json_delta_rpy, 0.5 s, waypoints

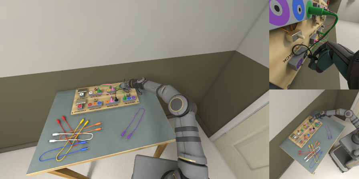R 639 346 58, 75 28 -61, -34 94 1, 2, tips 14 28 90, 15 47 92, 5 38 53. Base. Camera 20 171 654, 69 10 -71, 15 -99 0

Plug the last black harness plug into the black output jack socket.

{"arm": {"position": {"x": -0.3, "y": -1.0, "z": -14.6}, "grip": 0.00, "thumb": {"thumb_x": 3.3, "thumb_y": 16.4, "thumb_z": -8.7}, "index": {"index_x": 3.9, "index_y": -16.0, "index_z": -11.1}, "middle": {"middle_x": 0.0, "middle_y": 0.0, "middle_z": 0.7}}, "base": {"forward": -0.1, "left": 0.0, "turn_left": 0.0}}
